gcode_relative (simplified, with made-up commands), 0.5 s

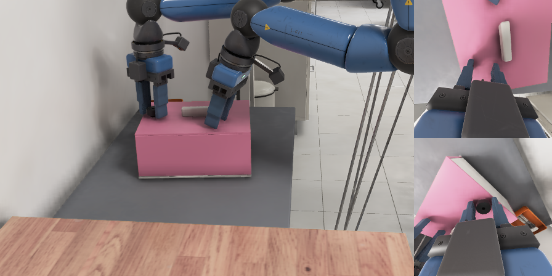R 543 36 960, 0 0 -100, 86 -51 0, 38. L 397 72 958, 34 -8 -94, -24 -97 0, 41. Base. Camera 210 1200 1372, 17 -91 -37, -99 -17 -4

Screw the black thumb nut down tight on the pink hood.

T1 G91 G1 X-5.9 Y0.8 Z-0.7 A0.0 B0.0 C0.0 S34.8
